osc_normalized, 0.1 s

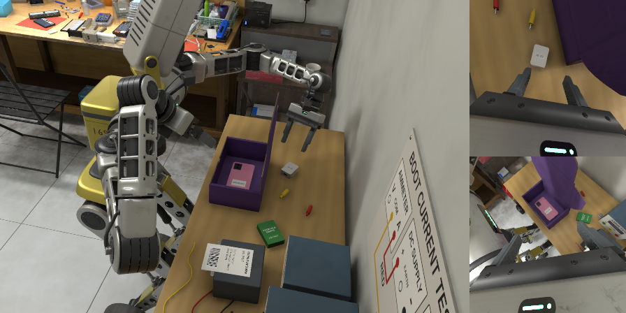R 222 -170 318, 31 56 -77, 88 -47 2, 110. L 459 169 77, -21 -47 -86, -92 40 0, 64. Base. Camera 458 -879 878, -14 75 -65, 97 22 5

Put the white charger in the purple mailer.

[0.000, 0.000, 0.000, 0.000, 0.000, 0.000, -1.00, 0.027, -0.047, -0.002, -0.002, -0.006, -0.024, -0.17, 0.000, 0.000, 0.000]
